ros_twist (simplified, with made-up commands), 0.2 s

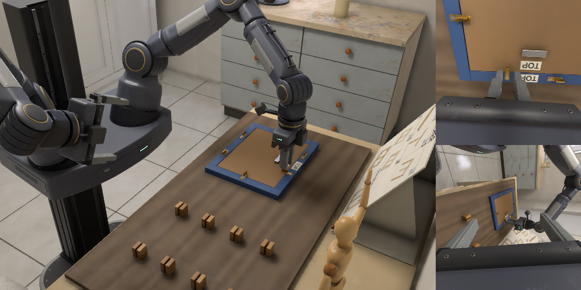R 373 -173 294, -10 88 -47, -6 47 88, 110. L 563 234 64, 0 0 -100, -8 100 0, 18. Base. Camera 1031 -653 794, -52 64 -56, 78 63 1

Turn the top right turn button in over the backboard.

right_twist: {linear: {x: 0.000, y: 0.000, z: 0.000}, angular: {x: 0.00, y: 0.00, z: 0.00}}
right_gripper: {position: 0.110}
left_twist: {linear: {x: 0.001, y: 0.054, z: 0.019}, angular: {x: 0.00, y: 0.00, z: -0.84}}
left_gripper: {position: 0.018}
cmd_vel: {linear: {x: 0.000, y: 0.000}, angular: {z: 0.00}}
